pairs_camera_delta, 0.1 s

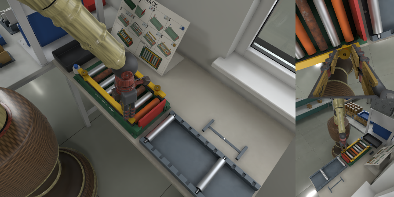R -88 51 891, -6 55 83, 47 76 -46, 35. Camera 1694, 6 -55 -84

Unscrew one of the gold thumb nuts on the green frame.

position x=+0 y=+0 z=+0 rotation rx=+0.4 ry=-3.9 rz=-5.8 grip=-13
